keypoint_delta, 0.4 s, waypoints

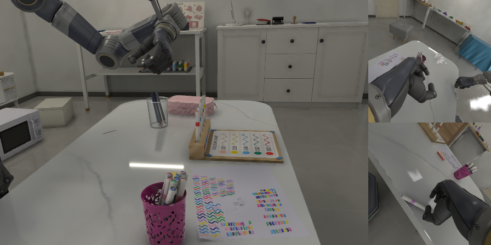R -428 355 573, 0 100 0, 96 0 29, 12, tips 17 27 106, 17 65 108, 6 44 74, -10 40 66, -21 39 59. L -128 116 776, -73 54 -42, -55 -8 83, 14, tips 17 -27 107, 17 -67 108, 7 -43 74, -10 -40 66, -22 -39 59. Base. Camera 404, -1 33 95, 100 3 0

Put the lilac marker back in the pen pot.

R499518499504500501496500498t500501500i500500500m500500500r500500500l499500500 L500500500498500504503500497t500500501i500500500m500500499r500500500l500500500 B500500500
